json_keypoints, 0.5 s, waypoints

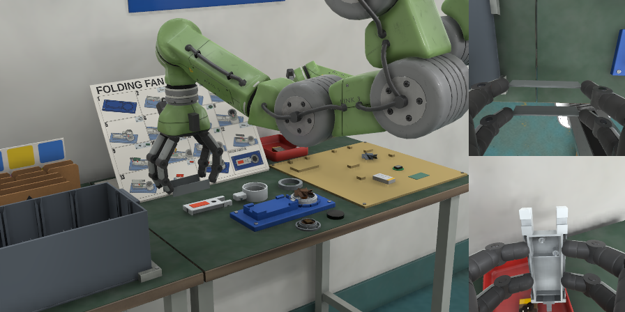R 768 -421 879, 71 -40 -58, -49 -87 0, 29, tips 18 -23 130, 18 21 130, -18 22 130, -18 -22 130. L 471 208 930, 0 0 -100, -21 -98 0, 75, tips 18 43 146, 18 -48 146, -18 -46 146, -18 46 146. Base. Camera -369 913 1327, 68 -67 -31, -71 -70 -3
{"right": {"points": [682.9, -372.8, 948.7, 780.3, -399.9, 879.5, 756.2, -442.2, 879.3], "thumb": [18.0, -23.2, 130.4], "index": [18.4, 21.5, 130.4], "middle": [-18.4, 21.9, 130.0], "ring": [-18.4, -22.0, 129.6]}, "left": {"points": [471.3, 208.8, 1050.1, 461.2, 161.9, 930.2, 481.1, 255.1, 929.9], "thumb": [18.2, 43.2, 146.0], "index": [18.4, -48.2, 146.3], "middle": [-18.4, -46.5, 146.4], "ring": [-18.4, 45.7, 146.3]}, "base": [0.0, 0.0, 0.000]}

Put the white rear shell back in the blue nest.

{"right": {"points": [685.5, -375.8, 954.4, 776.5, -407.1, 880.8, 760.3, -436.2, 880.6], "thumb": [18.0, -20.8, 129.7], "index": [17.4, 17.4, 129.2], "middle": [-19.4, 16.9, 128.1], "ring": [-19.4, -16.2, 127.1]}, "left": {"points": [471.4, 208.9, 1050.0, 462.6, 169.4, 930.0, 479.5, 248.5, 930.0], "thumb": [18.3, 38.6, 146.1], "index": [18.4, -42.9, 146.4], "middle": [-18.4, -42.5, 146.4], "ring": [-18.4, 42.5, 146.3]}, "base": [0.3, -0.3, 0.000]}
